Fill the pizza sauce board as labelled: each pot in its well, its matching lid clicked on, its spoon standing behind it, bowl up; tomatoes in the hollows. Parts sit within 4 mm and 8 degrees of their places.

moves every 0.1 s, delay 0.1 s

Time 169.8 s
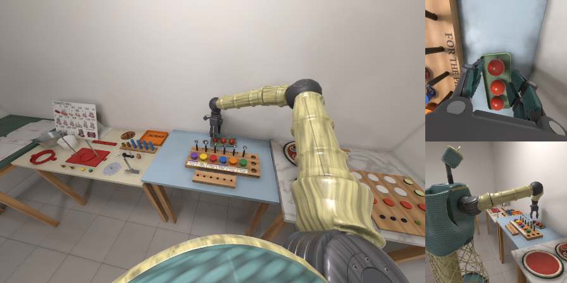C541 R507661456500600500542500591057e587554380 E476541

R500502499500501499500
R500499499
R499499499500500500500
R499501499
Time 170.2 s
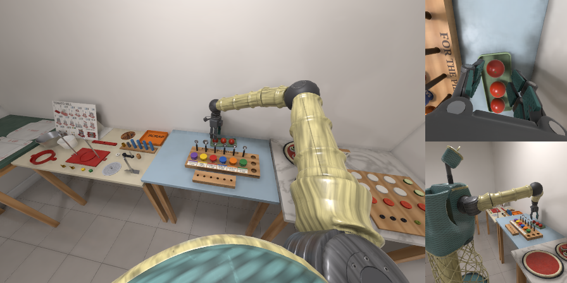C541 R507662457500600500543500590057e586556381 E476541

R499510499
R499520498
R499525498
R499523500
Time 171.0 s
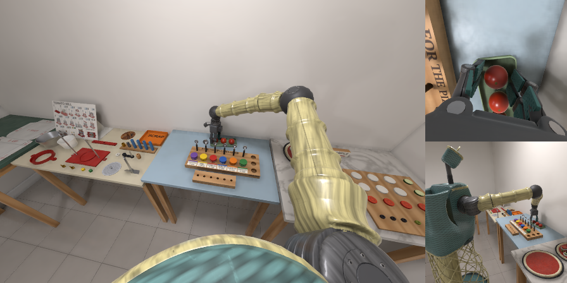C541 R506673456500600500543500590057e584561382 E476541

R499500499500499500486
hold
hold
hold
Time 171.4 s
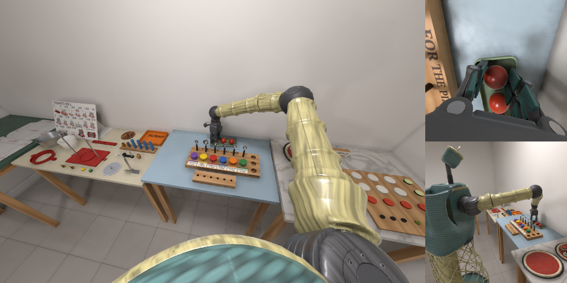C541 R506674456500600500542500591045e584561382 E476541

hold
hold
R500489500500503500500
R501476499500506500500
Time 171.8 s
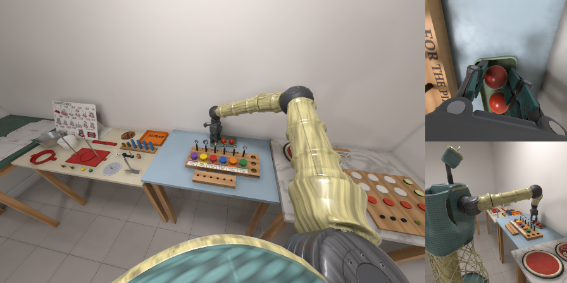C541 R506673456500600500543500590044e584561382 E476541

R503461495501510500500e513478493
R507453490500513500500e520476490
R512451483500515500500e526472486
R518455476500516500500e532473483
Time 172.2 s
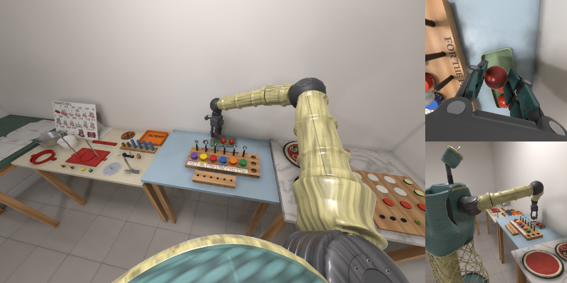C541 R509657453500600501557500582044e590553379 E476541

R524462470499517500500e538477479
R528469465499517500500e541481477
R531478461499516500500e543487475
R533484459499516500500e545492473
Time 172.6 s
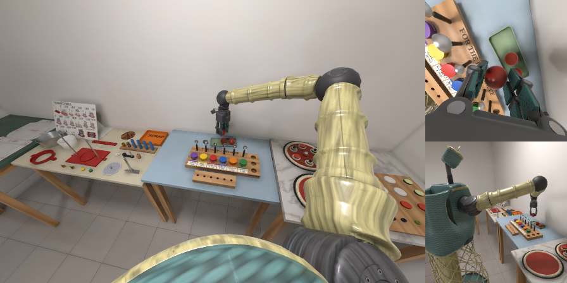C541 R519641440499600501575500566044e605543370 E476541

R534489457499517500500e546498471
R534493457499517499500e546503470
R534497456499516499500e545509469
R534500456499516500500e545513467
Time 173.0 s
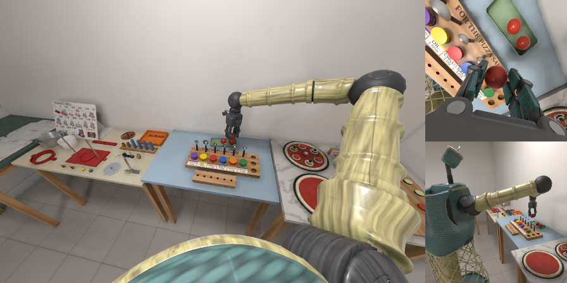C541 R534637422500600501589500545044e625541358 E476541

R534503456499516500500e544519466
R535506457499517500500e542526465
R534511457499517499500e542533463
R533516458499516499500
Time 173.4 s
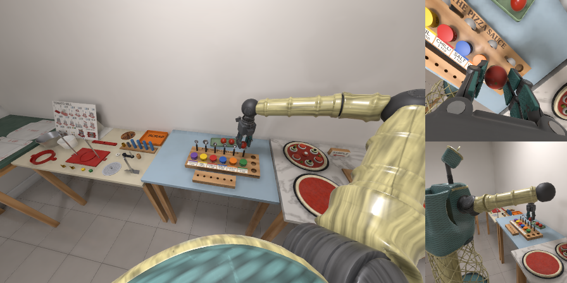C541 R549639404499600501598500522044e645549343 E476541

R531523461499516500500
R528531465499517500500
R521539473499516499500
R514543481499515499500
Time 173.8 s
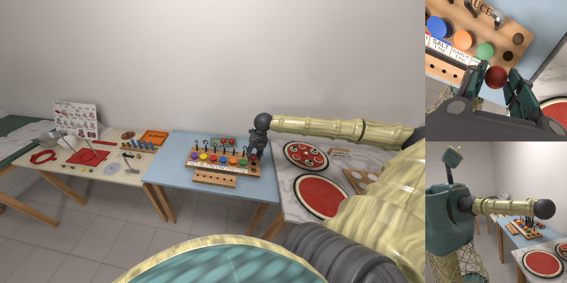C541 R560648390499600501600501501044e661568326 E476541

R507537489499512499500
R503525495500508500500
R501512498500504500500
R500503499
